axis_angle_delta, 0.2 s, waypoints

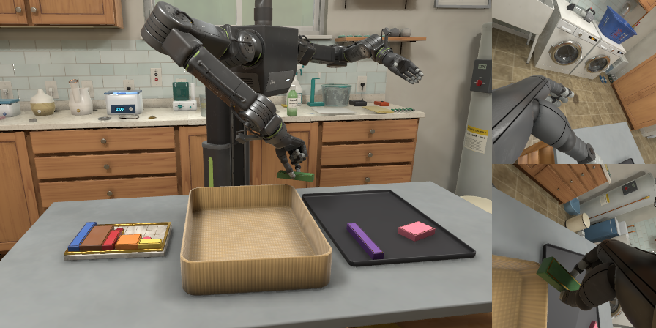R 344 -352 914, 37 -1 -93, 5 100 1, 10, tips 12 24 105, 13 58 105, 5 36 58, -8 34 52, -18 34 47. L 510 195 1155, 41 -85 -33, -78 -52 36, 81, tips 13 10 103, 18 -89 104, 3 -89 105, -11 -90 102, -24 -88 86. Base. Camera 727 -1222 1221, -50 82 -29, 85 52 -1

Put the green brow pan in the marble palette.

right position: -11.3 -17.0 0.0; rotation: -0.02 0.01 -1.00 33.8; gripper: 0.0; thumb: 0.0 0.3 -0.1; index: 0.1 -0.3 0.0; middle: 0.0 0.0 0.0; ring: 0.0 0.0 0.0; little: 0.0 0.0 0.0
left position: 0.0 0.0 0.0; rotation: 0.51 -0.57 0.65 0.1
base: 0.1 0.0 0.0
